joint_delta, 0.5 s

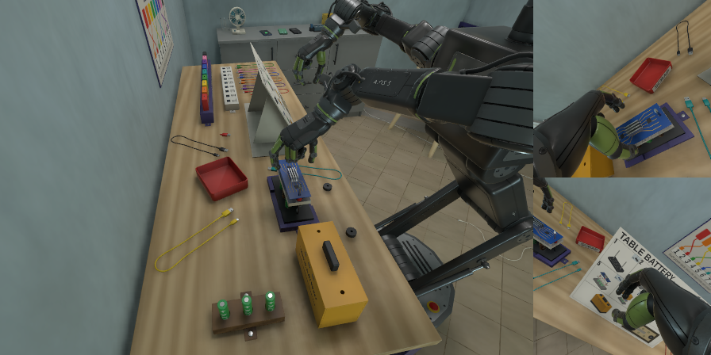R joints 136 87 -116 133 80 -77 48, 381 -321 225, 0 3 -100, 100 0 0, 27, tips 15 26 124, 24 67 125, 6 67 125, -10 40 66, -21 39 59. L joints 109 16 -109 102 67 -71 93, 510 -1 152, 0 0 -100, -100 -1 0, 74, tips 15 -2 124, 24 -91 126, 7 -91 126, -9 -40 65, -22 -39 59. Torso joints 374. Base. Camera 671 503 566, -13 -73 -67, -98 18 0

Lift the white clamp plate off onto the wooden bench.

R499501499501498501500501t500500500m500500500r500500500l500500499 L442487460496426527549499t500500500i500500500m500500500r500500500l500500500 T501 B500500500
